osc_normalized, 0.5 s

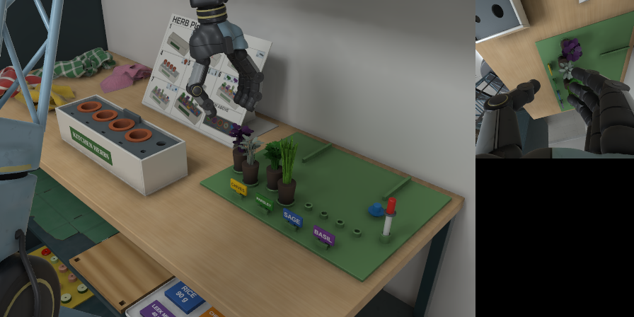R 721 -53 222, -3 -16 -99, 70 -71 10, 56, tips 0 -40 176, 30 39 178, 0 39 178, -30 38 178. Base. Camera -190 -374 662, 81 27 -51, 31 -95 0

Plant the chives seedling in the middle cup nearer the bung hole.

[-0.134, -0.663, -0.110, -0.015, 0.070, -0.178, 0.27, 0.000, 0.000, 0.000, 0.000, 0.000, 0.000, 0.000, 0.000, 0.000, 0.000, 0.000, 0.000, 0.000, 0.000, 0.000]
